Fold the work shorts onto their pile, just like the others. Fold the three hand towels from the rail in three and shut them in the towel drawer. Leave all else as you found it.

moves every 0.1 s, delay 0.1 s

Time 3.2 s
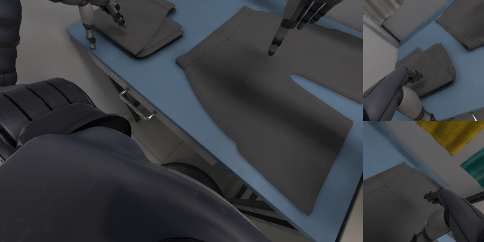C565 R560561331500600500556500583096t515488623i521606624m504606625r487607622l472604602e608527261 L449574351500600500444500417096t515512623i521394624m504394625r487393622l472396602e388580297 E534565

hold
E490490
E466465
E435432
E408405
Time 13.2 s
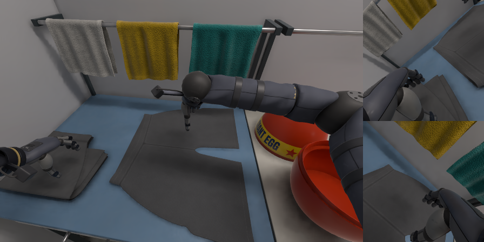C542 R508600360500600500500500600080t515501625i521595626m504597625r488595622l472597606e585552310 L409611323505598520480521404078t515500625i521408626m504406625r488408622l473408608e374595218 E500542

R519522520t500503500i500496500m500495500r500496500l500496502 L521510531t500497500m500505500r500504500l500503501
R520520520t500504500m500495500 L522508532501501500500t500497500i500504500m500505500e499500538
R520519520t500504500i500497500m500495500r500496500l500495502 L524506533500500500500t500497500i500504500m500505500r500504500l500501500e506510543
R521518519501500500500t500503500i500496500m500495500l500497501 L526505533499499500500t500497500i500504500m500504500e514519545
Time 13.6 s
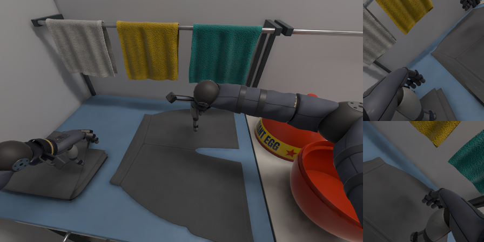C542 R516610369500600500500500600073t515503625i521591626m504591625r488591622l472593608e589558308 L418617336506597523477524406068t515496625i521413626m504413625r488413622l473413610e372594232 E500542

R522516518502499500500t500503500i500499500m500499500l500497501 L525504531499499500500t500497500
R514509511t500515500i500493500m500496500 L516501520t500496500l499498499
Rt500503500i500499500m500499500 Lt500499500m500501500l499493498
Rt500512499i500493500m500495500 L500499499t500491500i500505500m500503500l499493498
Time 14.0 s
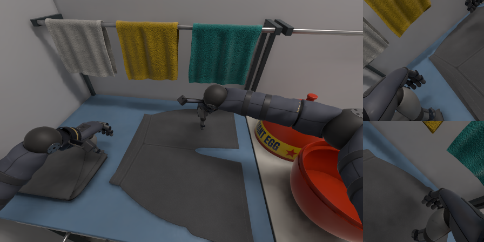C542 R523616375500600501499499600065t515508625i521588626m504588625r488588622l473588610e592561306 L427618347505597522478522405062t515493625i521416626m504416626r488415622l474417611e378601248 E500542

Rt500493500i500502500m500501500 Lt500498500i500501500m500501500l499497499
Rt500494500m500501500 Lt500491499i500504499m500502499
Lt500503500i500497500m500498500l499499499
Ll499497499
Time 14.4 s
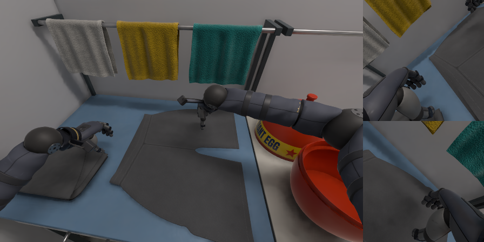C542 R523615375500600501499499600061t515510625i521586626m504586625r488588622l473588610e593561307 L427618347505597522478523405054t515487625i521419625m504418625r488415622l473415610e379602248 E500542

R504501501t500502500m500499500r500498500l500500499 L503500503t500504500i500498500m500499500r500501500l499498499
R511503504t500508500i500497500m500498500 L509500510499500500500l499498499
R521507509501499500500t500503500m500496500r500496500l500499499 L517501520498499501500t500497500i500501500r500503500l499500499
R529511514501498500500i500496500l499500499 L524502528497499501500t500490499i500504500m500503500r500502500l499499498
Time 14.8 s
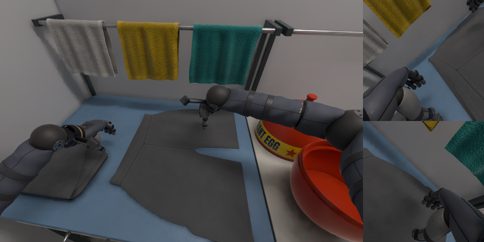C542 R525616376500600502499498600062t515510625i521587626m504586625r488587622l473585610e594561306 L429618349505597522478522405058t515490624i521417625m504416625r488416622l473417611e381603252 E500542

R533512517501498500500t500507499i500496500m500497500r500496500l499499499 L526503532t500497500i500502500m500501500r500503500l499499498
R532511518501498501500t500501500i500498500m500497500l499504498 L525503534498500501500t500489499i500507500m500504500
R529510519501498501500t500504500i500498500r500497500l499500498 L523504535497499501500t500503500i500501500m500502500r500502500l500500499
R528509521502498500500t501512498i500493499m500494499 L522504535
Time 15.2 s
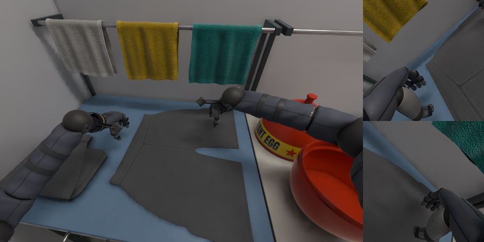C542 R538621383500600503496497600052t515515624i521582626m504582625r488583622l473581611e600563303 L439619362504598518479518404049t515483624i521420625m504418625r488419622l472417609e392607268 E500542

R521507517t500503500i500498500m500499500r500498500l499500498e502508498 L516504527499500500500
R509503508t500497500l500501499e500516497 L507502512
Re499519497
Re498520497
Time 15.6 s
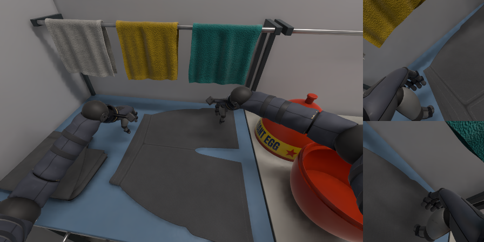C542 R547624390499600504494496600047t515517624i521579626m504580625r488580622l472582609e601568301 L446621373503599515479515403051t515486624i521421625m504420625r488420622l473418609e401607279 E500542

Re497521497
Re496520497
R502501502m500499500e496517497 L501500503
R509503510500499500500e496507500 L506502516498499501500
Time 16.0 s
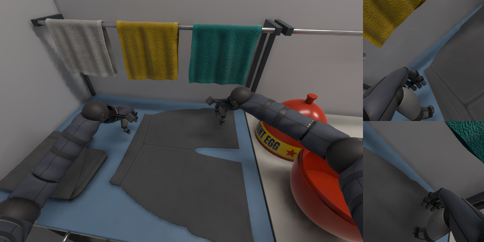C542 R547624390499600504494496600050t515515624i521580626m504580625r488580622l473582609e599577300 L446621373503599515479516403051t515486624i521421625m504420625r488420622l473418609e401607278 E500542

R518505520500498500500 L512505531496499501500
R522507528499498500500 L514508538495498501500
R520507531498498500500 L513509540495497501500
R517504532498499500500 L511509540494497501500
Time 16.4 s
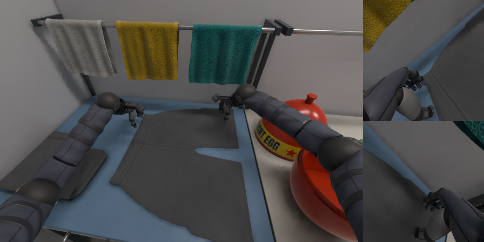C542 R554626399500600503491497600050t515515624i521580626m504579625r488580622l473582609e596578301 L451624386502600509481509402051t515486624i521421625m504420625r488420622l473418609e409604288 E500542

R515503531499499499500 L510509537494498501500
R511503522499499499500 L507506525497499501500
R505501511 L503504513499499501500
R501500505 L501502507
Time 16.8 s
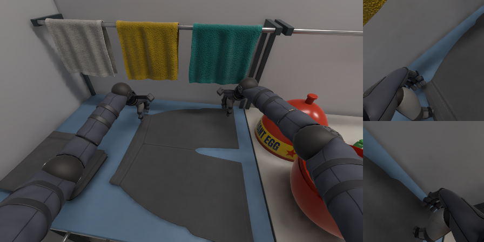C542 R560628410500600500489500599050t515515624i521580626m504579625r488580622l473582609e583575308 L454627399500600501484501401051t515486624i521421625m504420625r488420622l473418609e423595300 E500542

R495502503500498500500e491489505 L501501506500499500500
R494504503499498500500e491479506 L501502506499499500500
R506500505500501500500e494474506 L501502506
R511496505501502500500e496483505 L500501504
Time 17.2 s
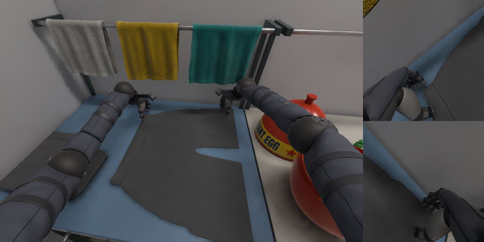C542 R559629412500600499487501599050t515515624i521580626m504579625r488580622l473582609e578570311 L455628402500600500485500401051t515486624i521421625m504420625r488420622l473418609e426593303 E500542

hold
hold
R500500500500501500500
L500500500
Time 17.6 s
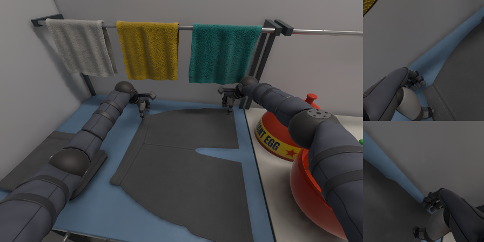C542 R561628413500600500489500599050t515515624i521580626m504579625r488580622l473582609e577565312 L455628403500600500485500401051t515486624i521421625m504420625r488420622l473418609e427592304 E500542

hold
hold
hold
hold
R499503500 L501503499
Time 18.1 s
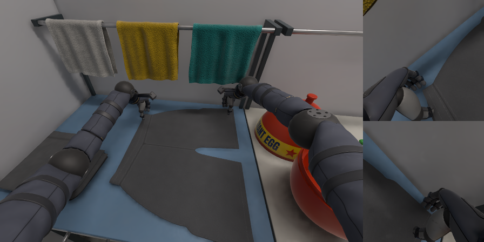C542 R561628413500600500490500599050t515515624i521580626m504579625r488580622l473582609e577565311 L455628403500600500485500401051t515486624i521421625m504420625r488420622l473418609e427592304 E500542

R499506501500501500500 L502505499
R499507502500502500500 L502507498
R500507502500503500500 L501507498
R500507501 L501507498
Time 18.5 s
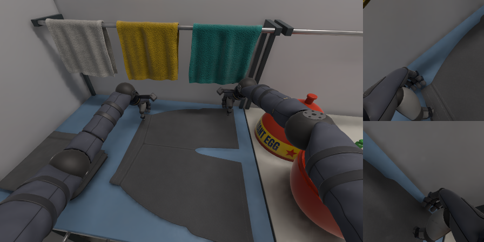C542 R561630414500600500491500600050t515515624i521580626m504579625r488580622l473582609e575567312 L456630403500600500485500401051t515486624i521421625m504420625r488420622l473418609e427593303 E500542

R500506501500502500500 L501506499
hold
R500501500
hold
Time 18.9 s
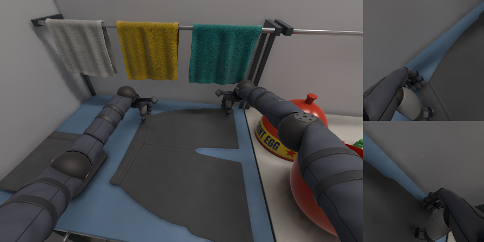C542 R561632414500600500494500600050t515515624i521580626m504579625r488580622l473582609e572568312 L456632402500600500485500401051t515486624i521421625m504420625r488420622l473418609e428594303 E500542

hold
hold
R500501500 L500501500
R500502499 L500502500
R499503499 L501503499
